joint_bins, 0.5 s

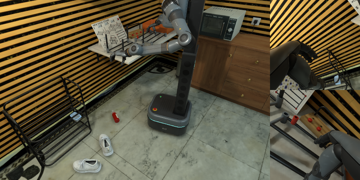R joints -29 33 8 112 24 -45 16, 399 -484 873, 6 -2 -100, 97 -24 6, 96, tips 17 -13 122, 29 105 124, 6 107 124, -18 107 121. L joints -47 47 3 123 6 -12 39, 398 418 955, 40 -1 -92, -92 1 -40, 60, tips 17 -9 124, 27 -85 125, 6 -85 125, -16 -85 121. Torso joints 783. Base. Camera -220 1557 1642, 31 -74 -60, -93 -37 -2

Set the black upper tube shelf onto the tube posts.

134 123 121 110 125 143 123 255 128 128 128 128 128 128 128 128 128 128 128 128 128 128 128 128 128 128 128 159 128 128 128 128 128 128 128 128 128 128 128 128 128 128 128 128
